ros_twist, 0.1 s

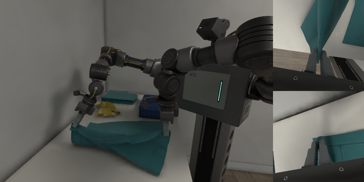R 614 -401 117, 50 -16 -85, -71 -64 -30, 6. L 411 -12 171, -14 -3 -99, -77 -62 13, 10. Base. Camera 914 322 503, -68 -68 -27, -72 70 3

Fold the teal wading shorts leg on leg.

right_twist: {linear: {x: -0.052, y: -0.047, z: 0.023}, angular: {x: 0.07, y: -0.14, z: 0.02}}
right_gripper: {position: 0.005}
left_twist: {linear: {x: -0.098, y: -0.085, z: 0.043}, angular: {x: -0.07, y: 0.12, z: 0.01}}
left_gripper: {position: 0.006}
cmd_vel: {linear: {x: 0.000, y: 0.000}, angular: {z: 0.00}}
